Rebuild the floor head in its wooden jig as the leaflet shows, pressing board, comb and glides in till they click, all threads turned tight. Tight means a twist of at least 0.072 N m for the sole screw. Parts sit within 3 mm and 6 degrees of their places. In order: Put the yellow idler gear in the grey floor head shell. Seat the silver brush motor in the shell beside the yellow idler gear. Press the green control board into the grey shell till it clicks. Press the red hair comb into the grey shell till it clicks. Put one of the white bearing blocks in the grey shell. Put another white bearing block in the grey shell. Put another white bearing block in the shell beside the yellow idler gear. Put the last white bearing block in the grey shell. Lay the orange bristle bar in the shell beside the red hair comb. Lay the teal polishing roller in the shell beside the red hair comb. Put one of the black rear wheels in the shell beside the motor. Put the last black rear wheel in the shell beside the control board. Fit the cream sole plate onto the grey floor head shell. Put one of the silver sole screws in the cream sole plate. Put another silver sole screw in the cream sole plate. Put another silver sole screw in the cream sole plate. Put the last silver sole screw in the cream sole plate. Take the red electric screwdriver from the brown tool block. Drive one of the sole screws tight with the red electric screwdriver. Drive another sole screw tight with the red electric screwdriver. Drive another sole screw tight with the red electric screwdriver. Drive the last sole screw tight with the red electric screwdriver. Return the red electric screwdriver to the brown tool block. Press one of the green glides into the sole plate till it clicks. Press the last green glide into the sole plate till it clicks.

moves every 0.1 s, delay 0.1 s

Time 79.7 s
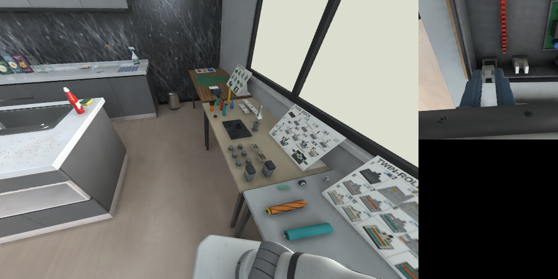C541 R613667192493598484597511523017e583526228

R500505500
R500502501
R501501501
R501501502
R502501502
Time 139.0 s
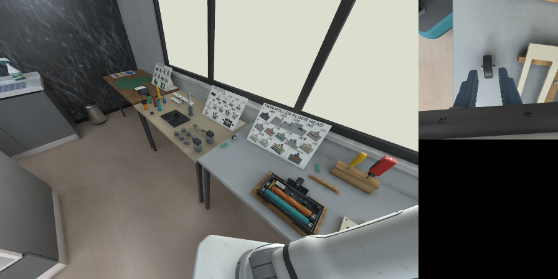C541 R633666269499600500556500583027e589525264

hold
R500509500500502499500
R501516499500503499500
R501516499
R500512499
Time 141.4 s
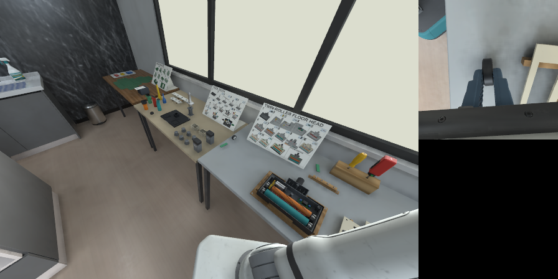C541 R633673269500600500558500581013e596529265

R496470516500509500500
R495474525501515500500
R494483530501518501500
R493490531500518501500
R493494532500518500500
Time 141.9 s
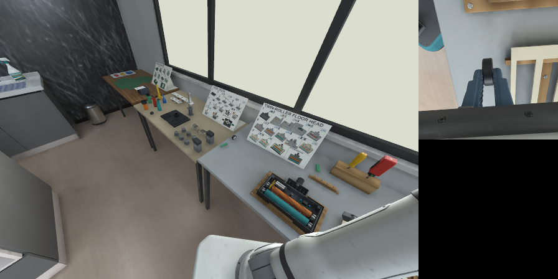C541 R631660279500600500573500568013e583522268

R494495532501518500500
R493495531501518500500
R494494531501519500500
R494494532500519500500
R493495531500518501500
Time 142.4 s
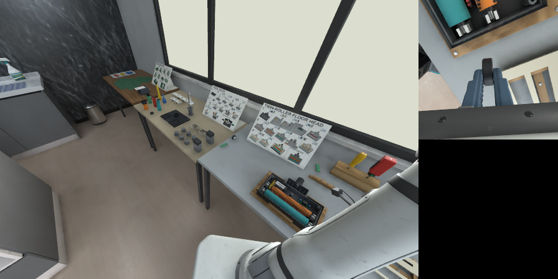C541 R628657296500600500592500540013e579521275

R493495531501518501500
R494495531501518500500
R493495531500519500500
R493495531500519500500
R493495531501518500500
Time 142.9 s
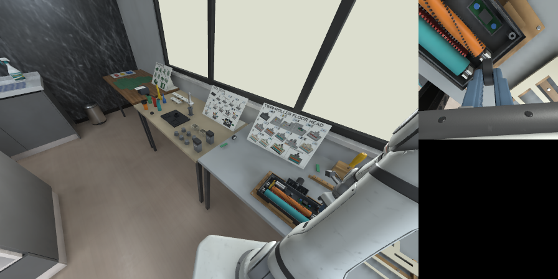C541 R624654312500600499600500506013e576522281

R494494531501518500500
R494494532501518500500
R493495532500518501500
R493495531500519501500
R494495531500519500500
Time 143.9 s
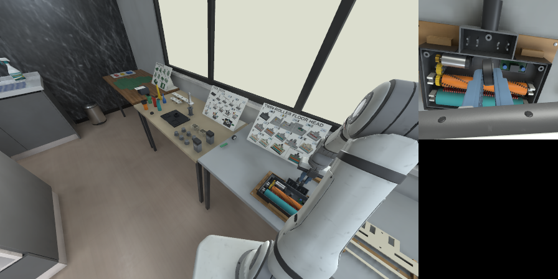C541 R617649346500600500581500442013e573525295

R496523520500512500500
R498524511501507500500
R499519504
R500510500
hold
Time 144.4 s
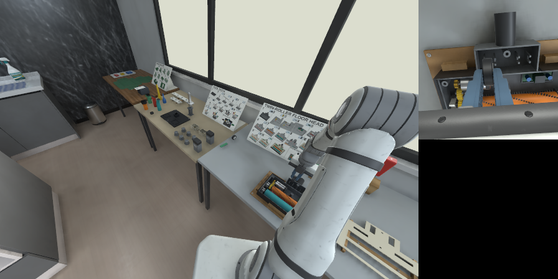C541 R616659355500600500569500428013e577531305

R500500500
hold
hold
R500505498500501500500
R501510497
R501512498500501500500
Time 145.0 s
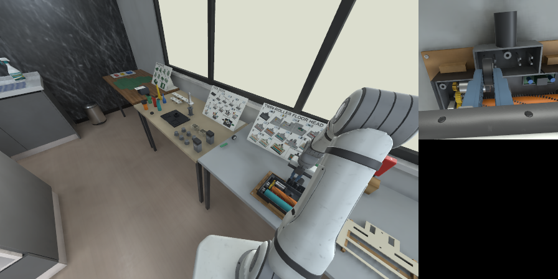C541 R616661355500600500569500427013e578532305

R500511499
R500511499
R500510500
R500510500
R500510500
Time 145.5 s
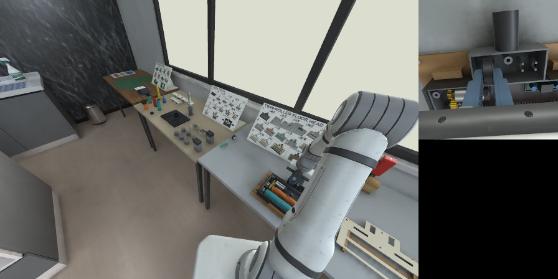C541 R616667354500600500568500427013e580535308

hold
hold
hold
R499500499500500501510
R499500499500500501505
hold
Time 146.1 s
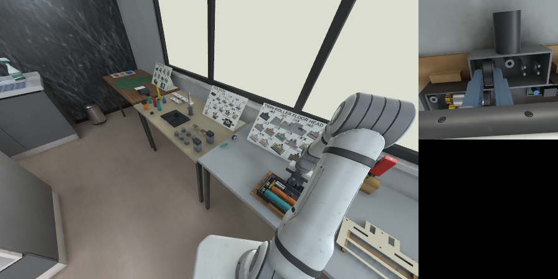C541 R616669354500600500568500427013e581536309

hold
R500498500
R501491501
R501483500
R500482500
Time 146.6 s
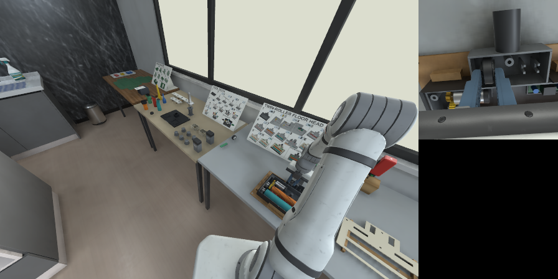C541 R616668354499600500568501427018e580536309

R499486499
R500492500
R500497500
hold
hold
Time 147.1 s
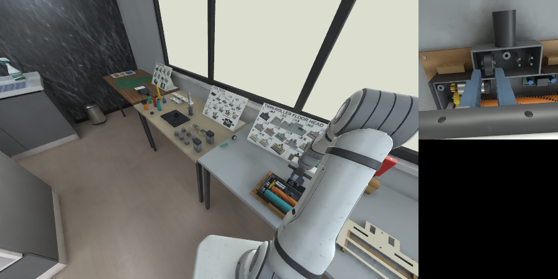C541 R616662354499600500568501427018e578533306

B501500499
B507500493
B517500482
B526499470
R501501501 B528499464
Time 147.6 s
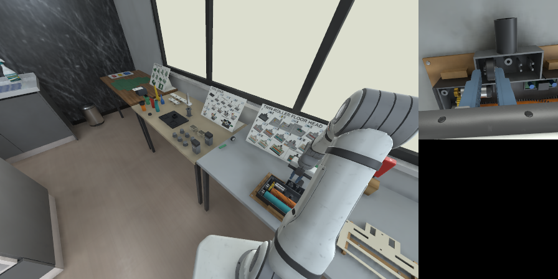C541 R616662354500600501568501427018e578533305

R501500499 B522499466
B512498478
hold
R499499499
hold
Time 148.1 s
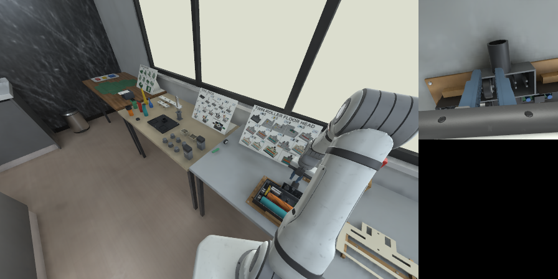C541 R616662354499600500568501427018e578533306

hold
hold
hold
R491500510 B500500500
R482501521
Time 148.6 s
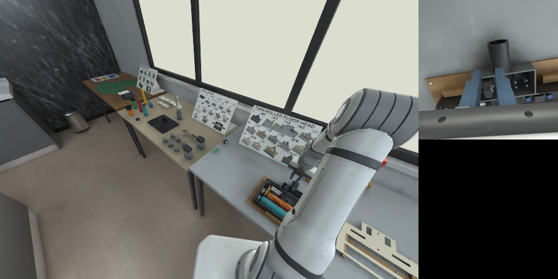C541 R615662355499600500568501427018e578533306

R472502530500501500500
R467501535500501500503
R465501539500501500500
R464502541
R464502540500501500500
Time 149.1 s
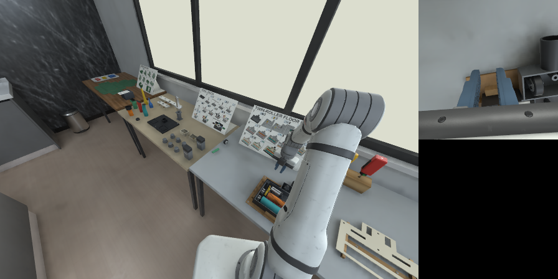C541 R600663372500600500567500426021e571535314

R464501539500502500500
R464501540
R464502540501501501500
R464502540
R464502539501501500503
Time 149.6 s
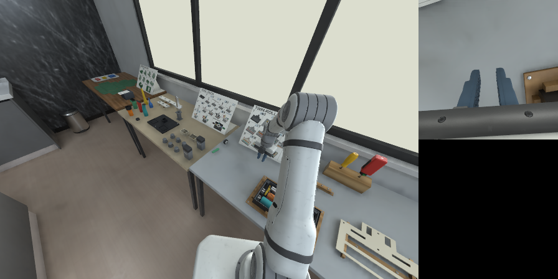C541 R580664394500600500566500425021e562542326

R464501540500501500500
R464501540
R464502540501501501500
R464502540501502500500
R464502540
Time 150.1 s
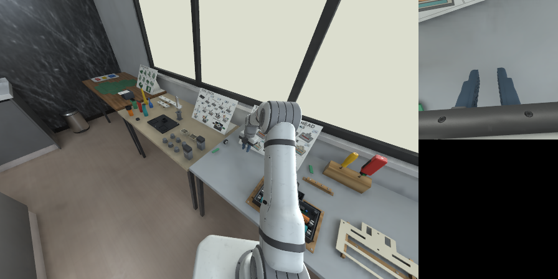C541 R561665416500600500564500423024e552553337

R464502540
R465502540500501501503
R466501539
R468501535501501500500
R472501530
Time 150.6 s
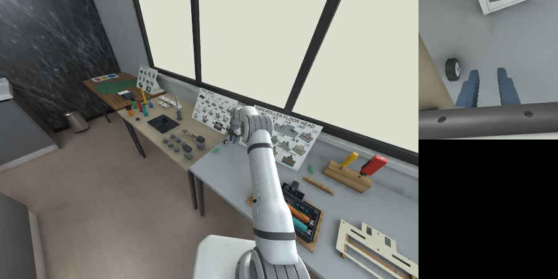C541 R543666437500600499563499422027e542571349

R479501523
R486501516
R493500509
hold
hold
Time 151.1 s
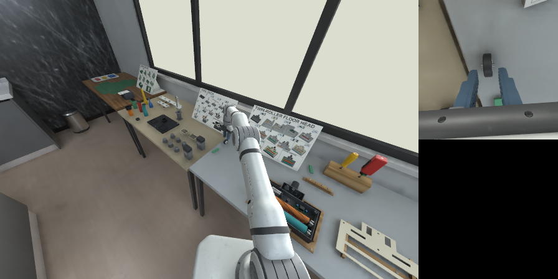C541 R534666446500600500562500422027e537588355

R500500500500501500500
hold
hold
R499507499
R499514499500501500500
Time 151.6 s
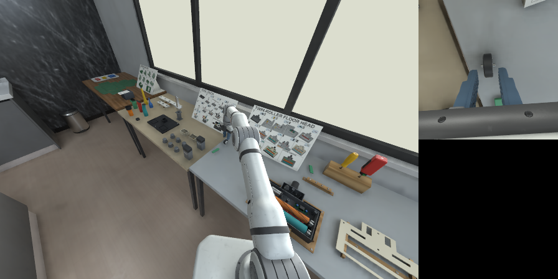C541 R534667446500600500562500421027e537588355

R499516499
R500512500
R500506499
R500502500
hold
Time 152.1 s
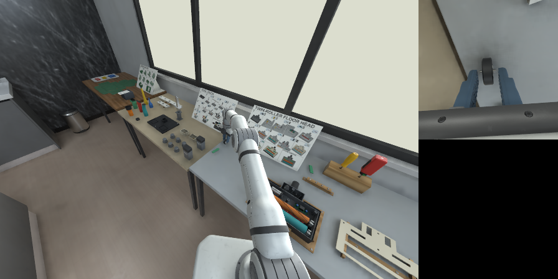C541 R534673446500600500561500421027e537591355

hold
hold
R500499499500500501496
hold
hold
R500500500500500500496
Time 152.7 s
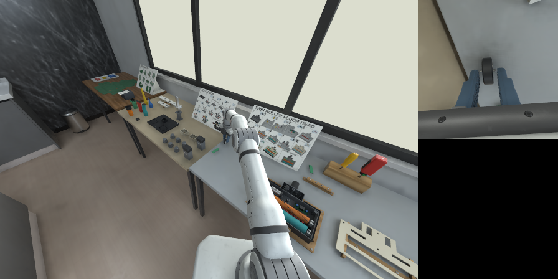C541 R534673446499600500561500421023e537591355

hold
R500500500500500500496
hold
R500500500500500500496
hold
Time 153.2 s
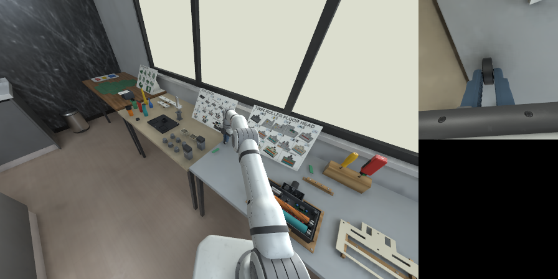C541 R534673446499600500561500421015e537591356

R500499500500500500496
hold
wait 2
R505491493
R511482485
R521480473500499500500
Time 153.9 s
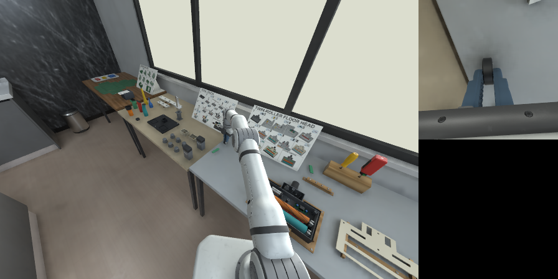C541 R535672445499600500561500421013e538588355

R528487464500498500500
R532491459500498500500
R533492457500498499500
R533493457499498499500
R533493458499498500500
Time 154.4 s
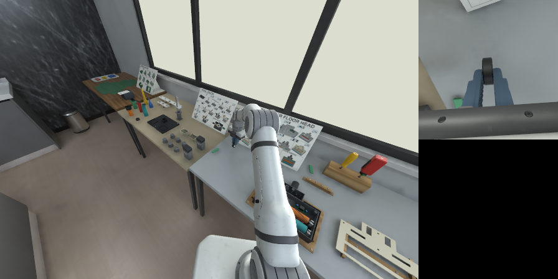C541 R549665427500600501563501423013e545562344

R533493458499498500500
R533493457499498500500
R532493457499498500500
R533494458500498500500
R533494458500498499500
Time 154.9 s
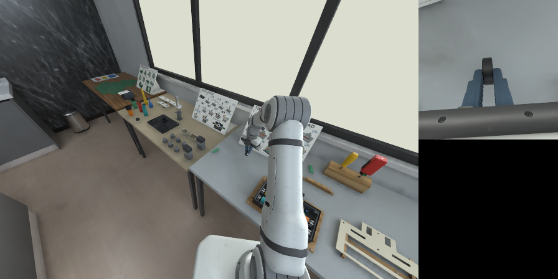C541 R566661404499600500566501425013e554545331

R533493458499498499500
R533493458499498500500
R533493458500498500500
R533493458500498500500
R532493458499498499500
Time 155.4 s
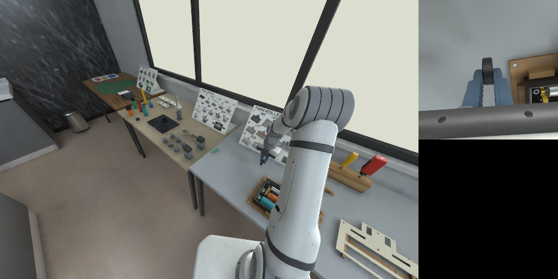C541 R584658381499600501569501428013e562535317

R532494458499498499500
R533494459499498500500
R533493459499498500500
R533493458500498500500
R533494458500498499500
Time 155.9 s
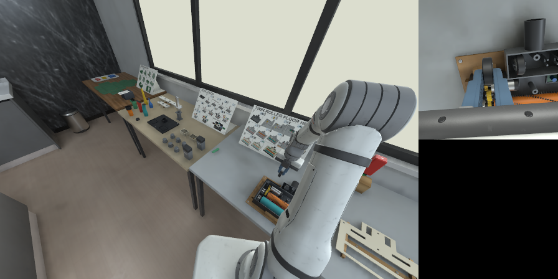C541 R601654359499600500572501430013e568528304

R532496459499498499500
R527504465499498500500
R522512473
R513517484499499500500
R506516493
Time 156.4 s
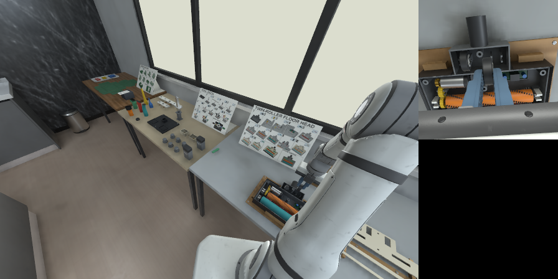C541 R616655339499600500574501433013e575526294

R501510498
hold
hold
R500500501
hold
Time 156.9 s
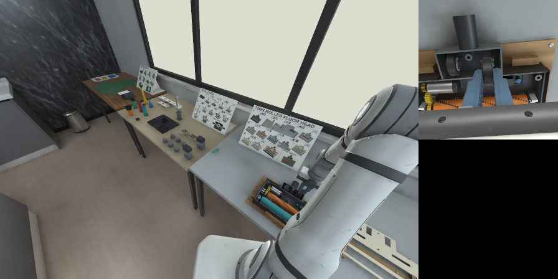C541 R618660337499600500574500433013e578527296

R500500500
R500501500
R500505500501500499500
R499510500
R499511499
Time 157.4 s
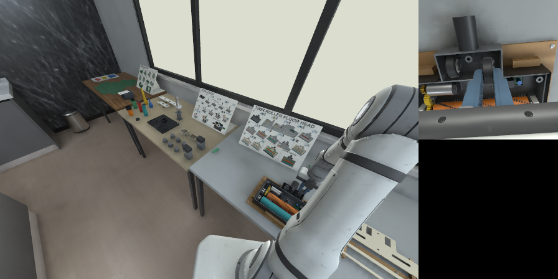C541 R618661337500600500574500433013e578528296

R500511500
R500511500
R500511500
R500510500
R500509500
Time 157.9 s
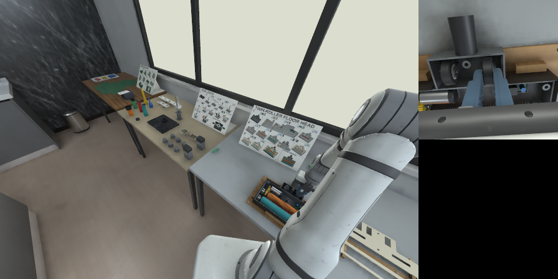C541 R618667337500600500574500433013e581531300

R500506500
hold
hold
R500501500500500500510
R500501500500500500505
hold
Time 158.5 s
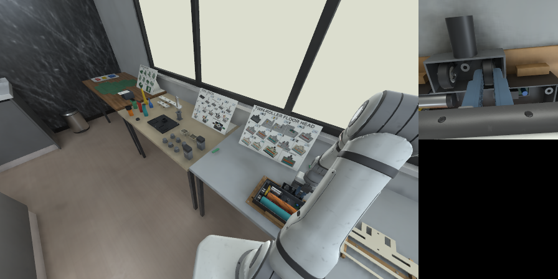C541 R618669337500600500574500433013e582532301

hold
R501493498
R502480496500502500500
R507474490500507500500
R513478481500513500500
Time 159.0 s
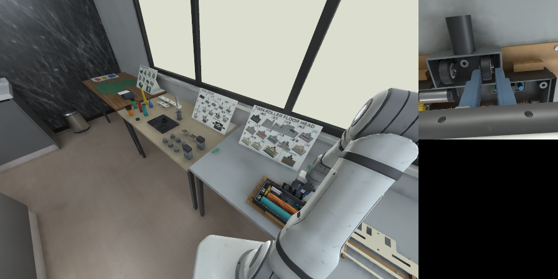C541 R618664336500600500573500432018e581530299

R518487474500517500500
R520496472500518500500
R520502473500518500503
R520505473499518500500
R519504472499519500500
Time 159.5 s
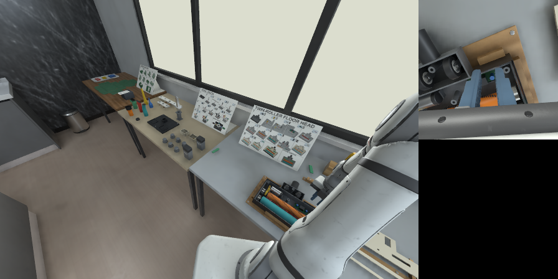C541 R628661323500600501548501412021e582527289

R519504472500519500500
R519504472500518500500
R520504472500518500500
R520504473500518500500
R520504473500518500500
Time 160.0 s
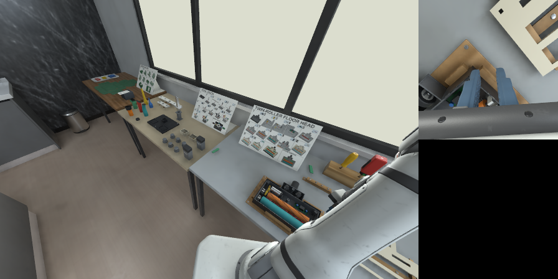C541 R638663307500600501516501401021e589528283

R520504473499518500500
R519504472499519500500
R519504472500519500503
R520504472500518499500
R520504473499518499500
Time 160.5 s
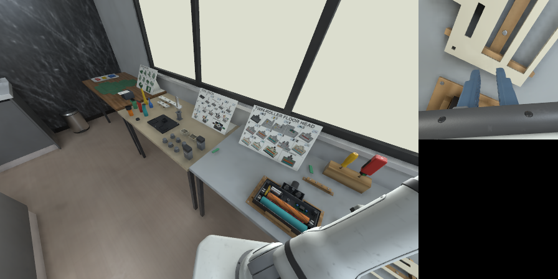C541 R649665293500600501481501402022e596530277

R519504473499518500500
R519504473500518500500
R519504472500518500500
R518504474500517500500
R517503477500516500500
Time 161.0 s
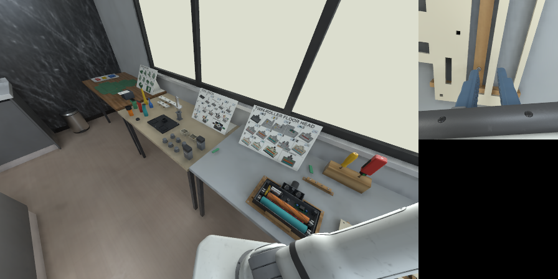C541 R659667278499600500450500414024e603534270

R513502482500513499500
R509502487499509499500
R506501492499505500500
R503501496
R501500499500501500500
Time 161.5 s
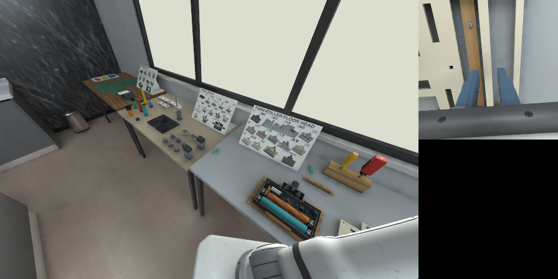C541 R664668270500600500435500424024e606536265

hold
hold
hold
R494492505500496500503
R488485512500492500506
R480486520500488500500
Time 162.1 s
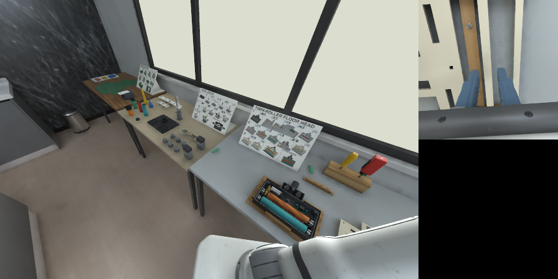C541 R663668271500600500436500423024e605536265

R474493526500485500504
R471498529500483500500
R470499529500482500504
R470500529500481500500
R470500529500482501503
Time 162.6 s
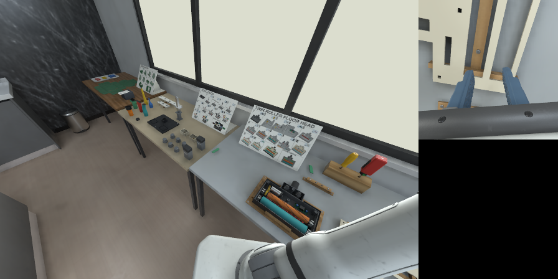C541 R651663284501600500460500408038e596530272

R470500530500482501500
R471499530501482500504
R471499529501482500500
R471500529500482500504
R470500529500482501500
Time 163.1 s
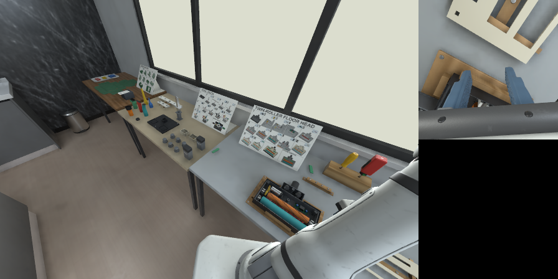C541 R635663300501600500493500400045e588526279

R470500530500482501504
R471500529501482500500
R471500529501482500503
R471499529500482500500
R470499530500482501504
